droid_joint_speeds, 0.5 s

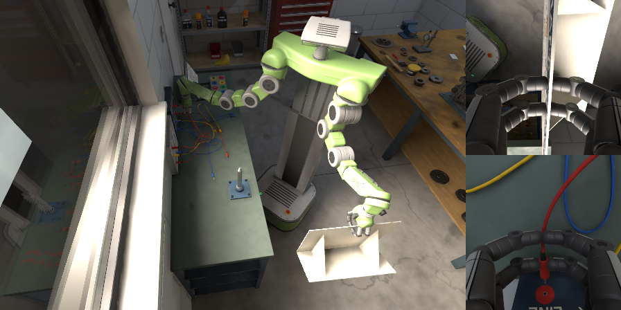R joints 73 36 16 51 137 125 16, 249 -740 44, 3 -3 -100, 68 73 0, 0, tips 19 -7 130, 18 6 131, -18 10 128, -18 -10 128. L joints 46 -19 90 45 113 156 -67, 365 491 147, 0 1 -100, 70 72 1, 0, tips 18 13 129, 18 -2 128, -18 -2 129, -18 13 129. Torso joints 670. Base. Camera 1071 376 1250, -48 -41 -78, -64 77 -1

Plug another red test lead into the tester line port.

[-0.03, 0.19, -0.14, -0.15, 0.11, -0.16, 0.18, 1.00, 0.000, 0.000, 0.000, 0.000, 0.000, 0.000, 0.000, 0.000, 0.000, 0.000, 0.000, 0.000, 0.00, 0.00, 0.00, 0.00, 0.00, 0.00, 0.00, 1.00, 0.000, 0.000, 0.000, 0.000, 0.000, 0.000, 0.000, 0.000, 0.000, 0.000, 0.000, 0.000, 0.000, 0.000, 0.000, 0.000]
